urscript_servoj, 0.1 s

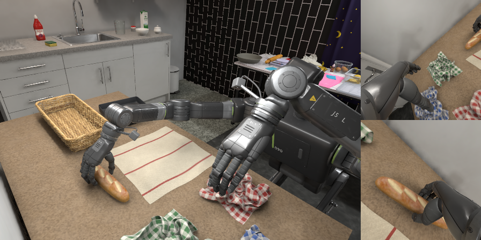R joints 110 35 -68 48 75 -70 0, 778 -324 25, 0 0 -100, 98 20 0, 50, tips 15 13 125, 21 78 126, 4 78 126, -12 77 122, -28 79 109. L joints 142 21 -80 79 84 -97 57, 601 67 241, 0 0 -100, -100 0 0, 96, tips 15 12 123, 21 -106 124, 4 -106 125, -13 -107 122, -28 -104 102. Torso joints 82. Base. Camera 949 300 603, -55 -67 -50, -79 62 4
servoj([1.9268, 0.6124, -1.1897, 0.8450, 1.3144, -1.2135, -0.0086]) # right
rq_move(122) # right
set_thumb([0.015, 0.013, 0.125]) # right
set_index([0.021, 0.078, 0.126]) # right
set_middle([0.004, 0.078, 0.126]) # right
set_ring([-0.012, 0.077, 0.122]) # right
set_little([-0.028, 0.079, 0.109]) # right
servoj([2.4748, 0.3712, -1.3886, 1.3786, 1.4574, -1.7008, 0.9920]) # left
rq_move(0) # left
set_thumb([0.015, 0.012, 0.123]) # left
set_index([0.021, -0.106, 0.124]) # left
set_middle([0.004, -0.106, 0.125]) # left
set_ring([-0.013, -0.107, 0.122]) # left
set_little([-0.028, -0.104, 0.102]) # left
set_torso([0.082])
set_base([0.000, 0.000, 0.0000])

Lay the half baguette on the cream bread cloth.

rq_move(169) # right
set_thumb([0.015, 0.029, 0.123]) # right
set_index([0.021, 0.072, 0.125]) # right
set_middle([0.004, 0.075, 0.125]) # right
set_ring([-0.012, 0.076, 0.122]) # right
set_little([-0.028, 0.078, 0.109]) # right
